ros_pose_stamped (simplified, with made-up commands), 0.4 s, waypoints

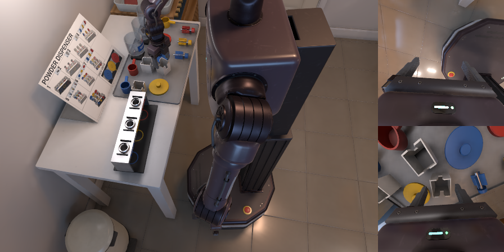R 336 -420 826, -1 0 -100, -63 -77 0, 70. L 116 273 472, 0 0 -100, 0 -100 0, 110. Base. Camera 168 521 1807, 4 -50 -87, -100 2 -6
right_pose: {position: {x: 0.3363, y: -0.4202, z: 0.8258}, orientation: {x: -0.942, y: 0.336, z: 0.003, w: 0.001}}
right_gripper: {position: 0.0700}
left_pose: {position: {x: 0.1159, y: 0.2733, z: 0.4722}, orientation: {x: -1.000, y: 0.000, z: 0.001, w: 0.001}}
left_gripper: {position: 0.1100}
base: {forward: 0.0000, left: 0.0000, turn_left: 0.000}

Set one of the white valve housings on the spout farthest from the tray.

right_pose: {position: {x: 0.3360, y: -0.4203, z: 0.8140}, orientation: {x: -0.942, y: 0.336, z: 0.003, w: 0.001}}
left_pose: {position: {x: 0.1160, y: 0.2735, z: 0.4721}, orientation: {x: -1.000, y: 0.000, z: 0.001, w: 0.000}}
base: {forward: -0.0001, left: 0.0001, turn_left: 0.000}
